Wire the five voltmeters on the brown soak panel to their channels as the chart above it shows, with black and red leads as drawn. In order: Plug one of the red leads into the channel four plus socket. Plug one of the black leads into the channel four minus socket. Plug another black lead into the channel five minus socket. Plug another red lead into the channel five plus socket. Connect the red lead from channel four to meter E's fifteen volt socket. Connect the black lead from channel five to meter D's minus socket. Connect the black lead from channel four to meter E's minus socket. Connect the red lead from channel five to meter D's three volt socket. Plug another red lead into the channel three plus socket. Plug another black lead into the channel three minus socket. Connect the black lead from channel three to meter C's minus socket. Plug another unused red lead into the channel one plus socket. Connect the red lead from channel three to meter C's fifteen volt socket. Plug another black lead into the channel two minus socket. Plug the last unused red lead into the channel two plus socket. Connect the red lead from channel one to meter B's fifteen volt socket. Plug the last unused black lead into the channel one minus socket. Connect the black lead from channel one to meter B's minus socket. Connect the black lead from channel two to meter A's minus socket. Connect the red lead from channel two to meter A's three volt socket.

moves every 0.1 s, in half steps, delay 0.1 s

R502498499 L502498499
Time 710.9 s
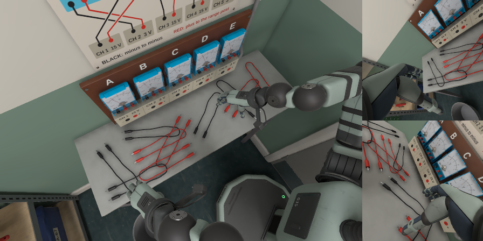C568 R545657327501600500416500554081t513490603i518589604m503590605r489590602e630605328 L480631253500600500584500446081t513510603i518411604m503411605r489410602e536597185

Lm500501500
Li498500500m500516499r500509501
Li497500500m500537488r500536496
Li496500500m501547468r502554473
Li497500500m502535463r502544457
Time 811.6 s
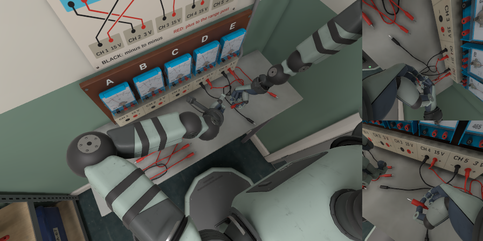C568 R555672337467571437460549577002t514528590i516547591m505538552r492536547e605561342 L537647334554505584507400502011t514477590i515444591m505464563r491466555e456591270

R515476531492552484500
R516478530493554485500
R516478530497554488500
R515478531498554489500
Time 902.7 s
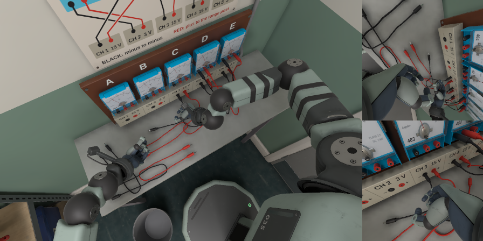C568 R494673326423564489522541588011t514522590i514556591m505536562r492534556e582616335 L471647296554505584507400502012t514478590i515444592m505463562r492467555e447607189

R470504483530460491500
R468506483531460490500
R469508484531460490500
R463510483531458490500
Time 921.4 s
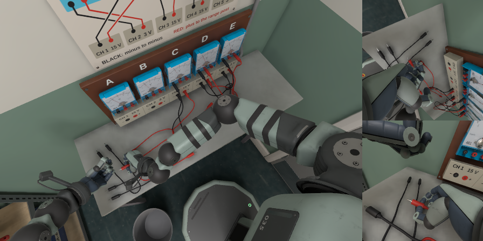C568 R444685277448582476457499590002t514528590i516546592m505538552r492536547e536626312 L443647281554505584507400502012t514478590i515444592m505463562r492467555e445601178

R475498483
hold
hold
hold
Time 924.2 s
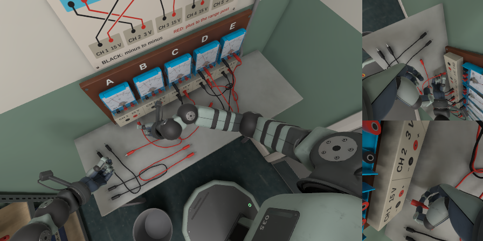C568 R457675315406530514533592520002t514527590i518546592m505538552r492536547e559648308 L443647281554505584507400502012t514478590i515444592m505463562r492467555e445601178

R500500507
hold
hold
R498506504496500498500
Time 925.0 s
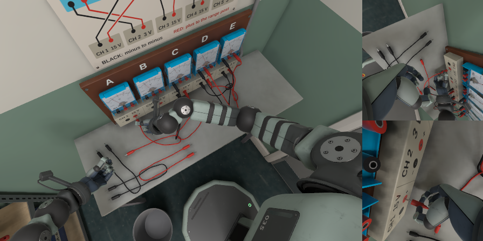C568 R455677318406533512534593515002t514527590i518546592m505538552r492536547e557644311 L443647281554505584507400502012t514478590i515444592m505463562r492467555e445601178

hold
hold
hold
R501498502
R500496504e491488508
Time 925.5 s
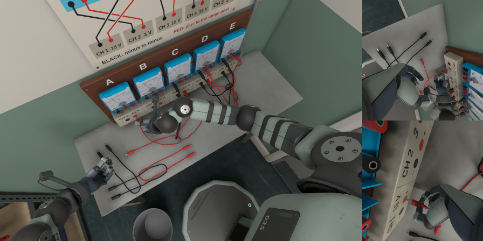C568 R455678318406533512535593515002t514527590i518546592m505538552r492536547e556643312 L443647281554505584507400502012t514478590i515444592m505463562r492467555e445601178

R500496507504500495500e483482511
R498496508505502492500e479480511
R498494508498502501500e495482515
R499492510494502513500t503509496i500491495e516486521
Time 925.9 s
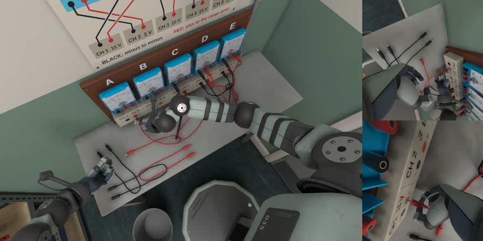C568 R455677320407535513537591517002t514527590i518546592m505538552r492536547e554640313 L443647281554505584507400502012t514478590i515444592m505463562r492467555e445601178

R501492509494500513500t503511495i500490494e518492517
Rt503513494i500488492
Rt502515493i500486491
Rt502516492i502484490
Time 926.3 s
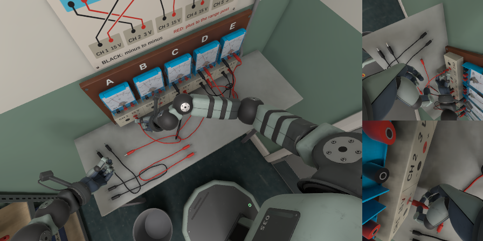C568 R455676320405530512531594513002t514528590i516547592m505538552r492536547e557639316 L443647281554505584507400502012t514478590i515444592m505463562r492467555e445601178

Rt503518490i504483488
hold
hold
R500496507497502507500i504483488
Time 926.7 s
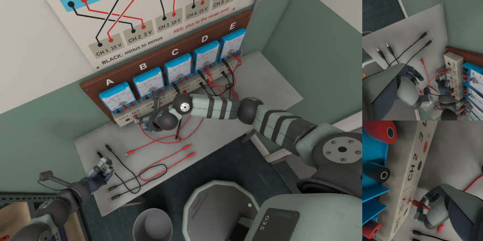C568 R455676320405530512531594513001t513528590i515547592m505538552r492536547e557639316 L443647281554505584507400502012t514478590i515444592m505463562r492467555e445601178

R497494514495502510500e510492512
R496494519500500500500e492476517
R496494519509500485500e465462515
R495494522514502477500e449456509
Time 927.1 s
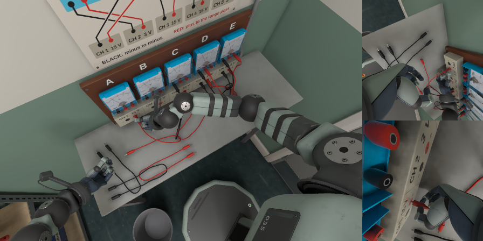C568 R454676322405529512531594513001t512529590i515547592m505538552r492536547e558637318 L443647280554505584507400502012t514478590i515444592m505463562r492467555e445601178

R493494523513502480500e452456507
R494494525504502495500e481470512
R494494525493502511500e512488516
R494494525492502514500
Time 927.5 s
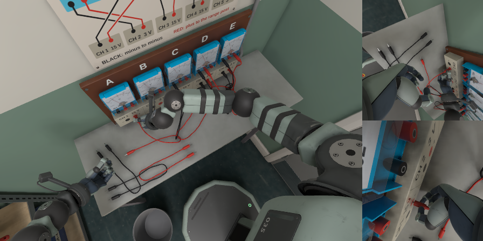C568 R454676323408537513539590518001t510529589i515547592m505538552r492536547e551630320 L443647280554505584507400502012t514478590i515444592m505463562r492467555e445601178

hold
hold
R497494521501504502500
hold
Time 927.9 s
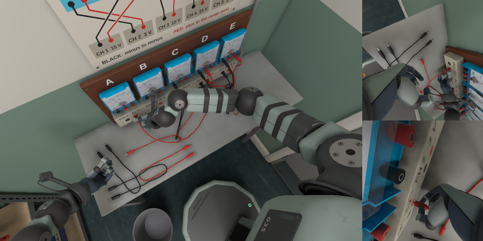C568 R454676323407534512535592515001t510529589i515547592m505538552r492536547e553631321 L443647280554505584507400502012t514478590i515444592m505463562r492467555e445601178

hold
R498494508
R497496499
R495496503
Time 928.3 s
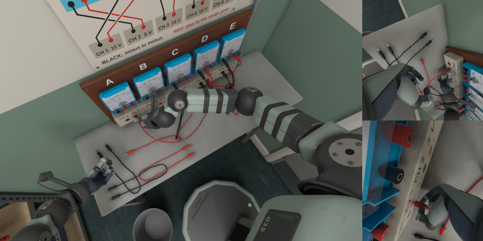C568 R454676323407533513535592515001t510529589i515547592m505538552r492536547e553631321 L443647280554505584507400502012t514478590i515444592m505463562r492467555e445601178

R496494512
R494492520
R493492526
R492492524
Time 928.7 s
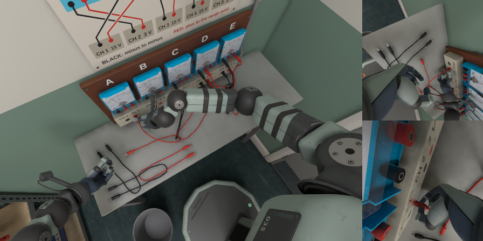C568 R453676323407533513535592515001t510529589i515547592m505538552r492536547e553631321 L443647280554505584507400502012t514478590i515444592m505463562r492467555e445601178

R492490521
R492490521
R495490522
R496492524
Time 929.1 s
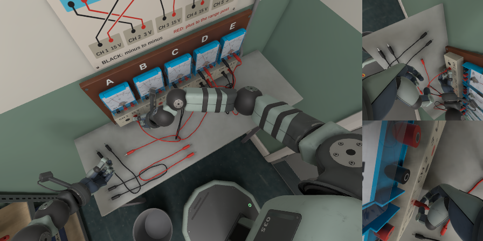C568 R453676324407534512535592515000t510529589i515547592m505538552r492536547e552630321 L443647280554505584507400502012t514478590i515444592m505463562r492467555e445601178

R496494524
R496496524
R493496523
R491496523
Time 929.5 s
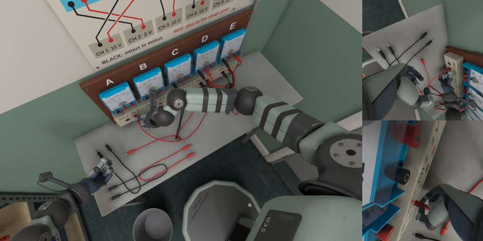C568 R453676324407533512535592515001t510529589i515547592m505538552r492536547e553630321 L443647280554505584507400502012t514478590i515444592m505463562r492467555e445601178

R491494523
hold
R493492523
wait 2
R497494514t504508497i502490495 L515504505502504511500
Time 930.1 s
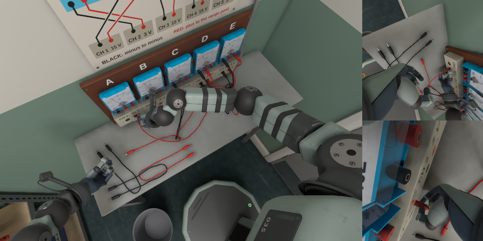C568 R453676324407534512535592515000t509529589i515547592m505538552r492536547e552630321 L443647280554505584507400502012t514478590i515444592m505463562r492467555e445601179

R502496503t500499500i500499500 L528510503504506521500e501512487
R504498500i500501500 L542514502508510535500
R504498495 L547516499510514546500
R506498494t501499500i500501500 L551516499511516552500
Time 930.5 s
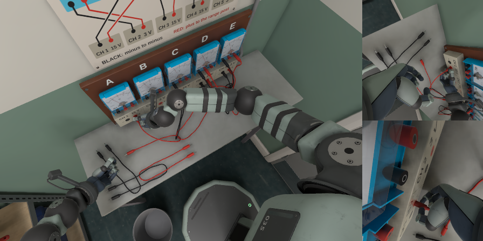C568 R453676324407533514535593515002t509528589i515548592m505538552r492536547e553630321 L448649281556511582521402498012t514478590i515444592m505463562r492467555e445603176

R510498494i500501500 L553516497512516554500
R519494493t500495501i500504500 L554516499512514554500
R530490491t500498499i500501499e517490515 L554516499512512554500
R543486485t500496500i499505499m500499502r500499502 L557516500511512555500
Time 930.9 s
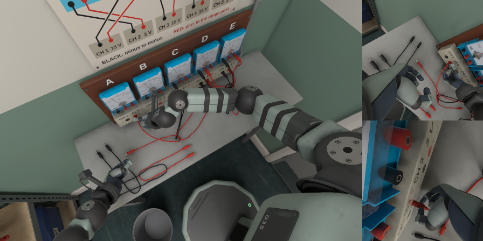C568 R455676323407533514535593515006t510526589i515550593m505538552r492536547e554631322 L458653281558526577555418486012t514478590i515444592m505463562r492467555e446604172

R557480481t502497500i499505499m500499506r500499504 L557518500509510556500
R571468470499494503500t503498501m500498506r500499504e551486525 L562520501507508557500e507534515
R580456462496488505500t504500501m500499506r500499505e561472533 L566522499506504555500e508542524
R588440459492478510500m500500505r500499505 L568522500503502553500e510540539
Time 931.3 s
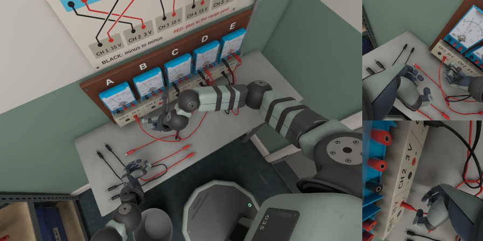C568 R466671319406532512534593515012t511522589i514556591m505536557r492535550e562628326 L470658281550543575582447476012t514478590i515444592m505463562r492467555e447608173

R590428462490468514500e601446540 L570522498496498550500e512542554
R588420468489462516500m500501502e618426537 L571524500488494545500e518544574
R585416470487458517500r500500501e625416525 L571524500484492543500e531560580
R579418472486458518500 L565520502480492536500e554596556
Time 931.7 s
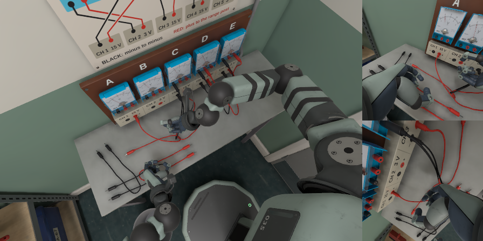C568 R484657310403524492522596515011t514522590i514557591m505536562r492534555e583617334 L484664280531560574595479477012t514478590i515444592m505463562r492467555e449617184

R572420476486460518500 L557518500478492528500e571612538
R560428479489464516500 L550518497475492520500e572594532
R548442482492470514500 L547514499477494517500e565568535
R529462489494480509500 L531512500483496511500e545542526
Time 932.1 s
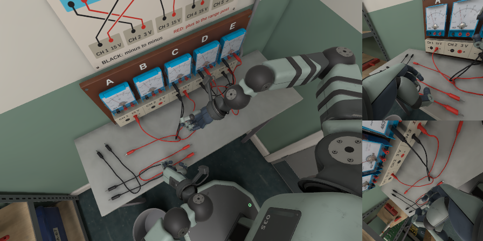C568 R499641305407510464507599509012t514523590i514557591m505536562r492534555e606602334 L496668280513576564599497484012t514478590i515444592m505463562r492467555e462637194

R511482495 L514506500e520518513
Le504504502
L498498497
hold
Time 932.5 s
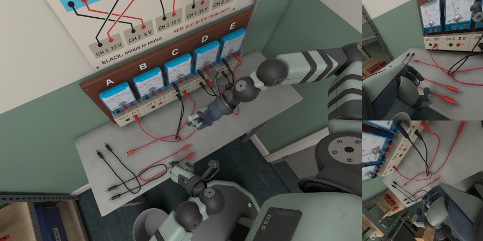C568 R503636304410506456503600506012t514523590i514557591m505536562r492534555e611598332 L500670281508581558599500486012t514478590i515444592m505463562r492467555e468642197

L501498497500500500500
hold
B500499498
B502497490
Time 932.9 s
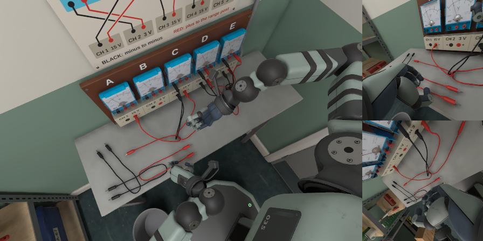C568 R503636304410505456503600506012t514523590i514557591m505536562r492534555e611598332 L500670281508581558599500486012t514478590i515444592m505463562r492467555e468642197

R501498497 B504494478
B505492472
B504494480
hold
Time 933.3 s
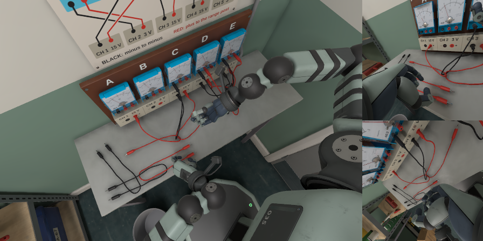C568 R508636309408506461503600506012t514523590i514557591m505536562r492534555e618598332 L503670286511581558598500481012t514478590i515444592m505463562r492467555e468642204

B501500498
B500500498
B501499496
L503500501 B501498494
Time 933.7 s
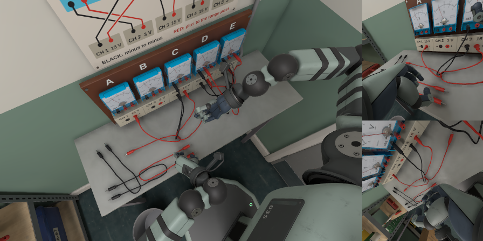C568 R509636311407506463503600506012t514523590i514557591m505536562r492534555e620598332 L505670288512581558598500479012t514478590i515444592m505463562r492467555e467642207

B502498492
B502497490
B502497489
B502497488
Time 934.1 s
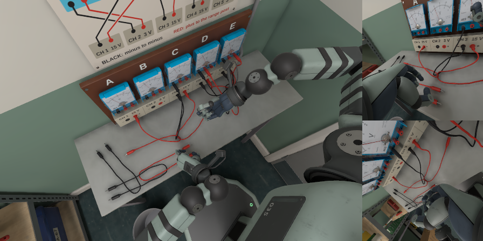C568 R512636314407505465503600506012t514523590i514557591m505536562r492534555e622598332 L507670291514581557597500477012t514478590i515444592m505463562r492467555e467642210

B502497487
B503496486
B503495485
B503495484
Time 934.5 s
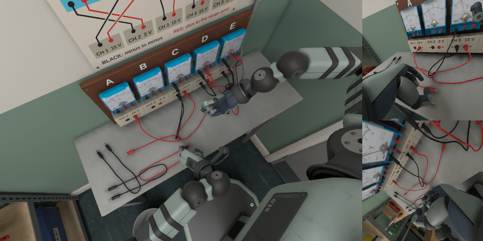C568 R516636317405505468504600506012t514523590i514557591m505536562r492534555e627598331 L510670294516581557596500473012t514478590i515444592m505463562r492467555e467642216

B503495484
B503495483
B503495482
B503495482
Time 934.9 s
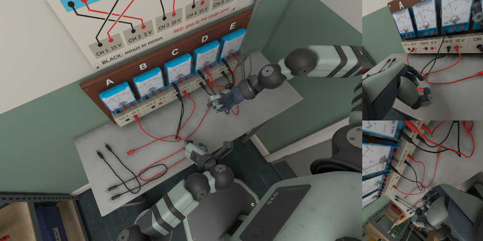C568 R521636322404505473504600506012t514523590i514557591m505536562r492534555e633598331 L514670299518581556595500469012t514478590i515444592m505463562r492467555e468642223

B504495482
B504495482
B504495481
B503495482
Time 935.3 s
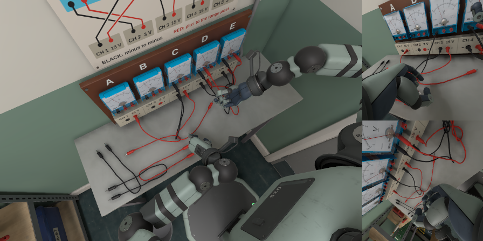C568 R527636326403505478504600506012t514523590i514557591m505536562r492534555e639598330 L519670305521581555593500464012t514478590i515444592m505463562r492467555e469642230

B503495482
B503495483
B503495484
B503496484
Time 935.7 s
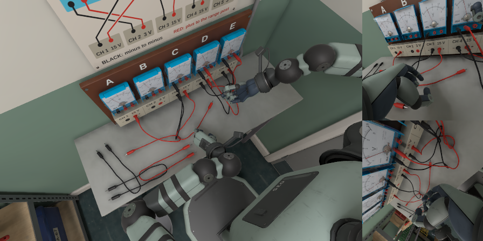C568 R533636330402505483505600505012t514523590i514557591m505536562r492534555e645598328 L524670309524581554591500459012t514478590i515444592m505463562r492467555e470642238

B503496485
B503496486
B502496488
B502497489
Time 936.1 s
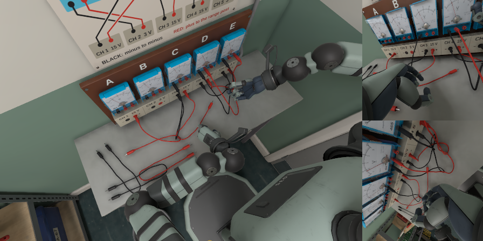C568 R538636334401505487505600505012t514523590i514557591m505536562r492534555e650598327 L528670313527581553589500455012t514478590i515444592m505463562r492467555e471642244

B502497490
B502498491
B501498492
B501499494
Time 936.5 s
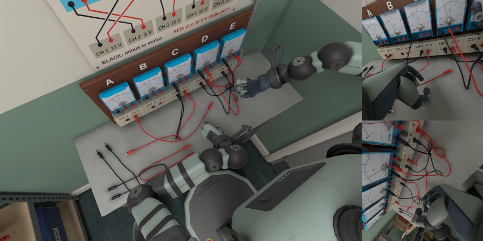C568 R542636336401505490505600505012t514523590i514557591m505536562r492534555e654598325 L531670316528581552588500452012t514478590i515444592m505463562r492467555e472642248

B501499496
hold
hold
hold
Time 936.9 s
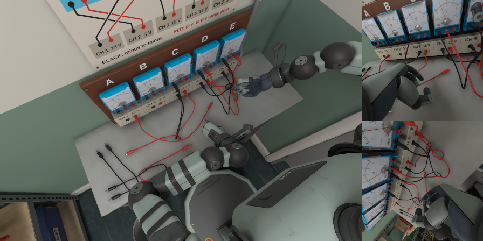C568 R544636337400505492505600505012t514523590i514557591m505536562r492534555e655598325 L533670317529581551587500451012t514478590i515444592m505463562r492467555e473642250

hold
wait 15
R514496503502502492500 L498500501
R530492510504506481500 L495500508
R542488514506508468500e495478510 L495500515
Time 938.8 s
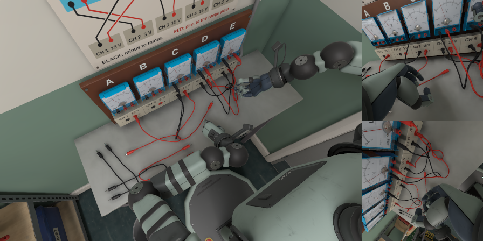C568 R545636337401507492507600505012t514523590i514557591m505536562r492534555e655598325 L532670317529581551587500451012t514478590i515444592m505463562r492467555e473642250

R547486515508510460500 L495502518500502500500
R548486517511512453500 L492504521
R546488516511514453500e454482543 L492504521500502500500
R536488513507510462500e459474536 L492504521500502500500e500496504
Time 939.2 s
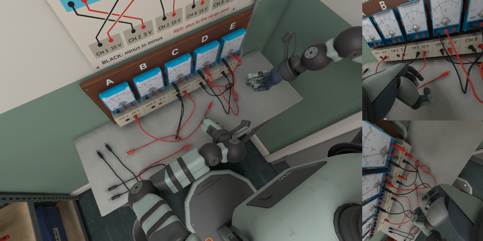C568 R555634341406534500534594509012t514523590i514557591m505536562r492534555e652594328 L531671321529581551587500450012t514478590i515444592m505463562r492467555e473642251

R524490508505508473500e472468523 L494504520
R519494504503506479500e477458512 L494504520500502500500
R519494504505504478500e480446510 L496504519
R519492504505504478500e482436505 L494506520502502499500
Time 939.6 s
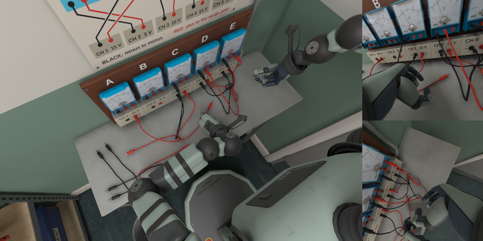C568 R561633344416553507554584510012t514523590i514557591m505536562r492534555e646587333 L530672326530581550586500449012t514478590i515444592m505463562r492467555e473641252

R520492506506506475500e473428503 L494506520502502499500
R527490509506508468500e462412500 L494508520500502500500
R536490513507510458500e446396496 L494508520500502500500
R543488516510514451500e428388491 L496508519
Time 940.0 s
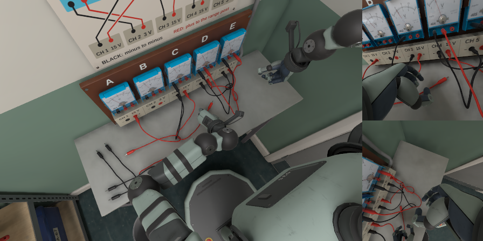C568 R567633346428568512569572511012t514523590i514557591m505536562r492534555e641572333 L529674331531581550585500448012t514478590i515444592m505463562r492467555e473639254

R548488517512514448500e417392484 L497510518500502500500
R549488518512514448500e405404480 L497510518
R549488518511514446500e397420480 L497510518
R548490520511514446500e388438480 L499514517500502500500
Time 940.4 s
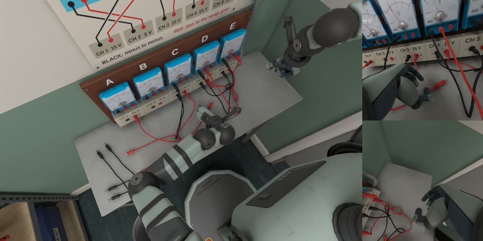C568 R578631351458588524591541508012t514523590i514557591m505536562r492534555e625550330 L528676335531581550585500447012t514478590i515444592m505463562r492467555e473637257

R547490518510514449500e387456482 L501516513
R537492514509510459500e407472483 L501514509
R529494508505506471500e429484485 L503510505
R517496504502504485500e461492491
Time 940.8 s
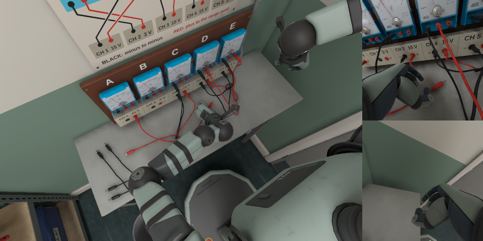C568 R588629356493594533600507501012t514523590i514557591m505536562r492534555e604539326 L528679339532581549584500446012t514478590i515444592m505463562r492467555e474635260

hold
hold
hold
hold
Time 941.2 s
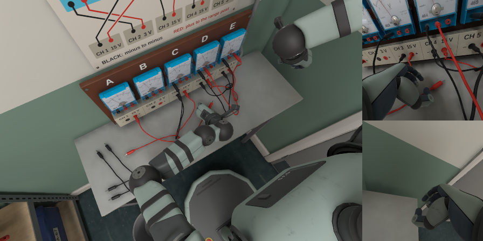C568 R591629357500594534600500499012t514523590i514557591m505536562r492534555e600538324 L529680339532581549584500446012t514478590i515444592m505463562r492467555e475635260

hold
R500500496 L498500497
hold
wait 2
L507518519503490501500
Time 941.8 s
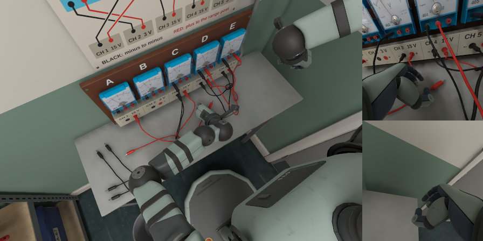C568 R591629357500594534600500499012t514523590i514557591m505536562r492534555e599538325 L529680339532581549584500446012t514478590i515444592m505463562r492467555e474635260

L516538537503482501500
L517542534
L511534517
L502522503
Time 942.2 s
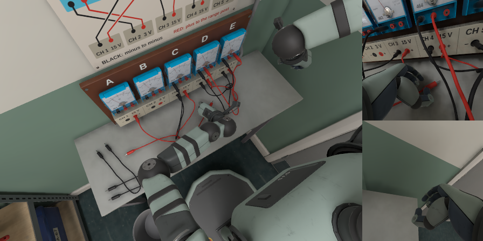C568 R591629357500594534600500499012t514523590i514557591m505536562r492534555e599538325 L531686345527581552588500453012t514478590i515444592m505463562r492467555e481635266

L499514498
L498508497
hold
Lr500499501
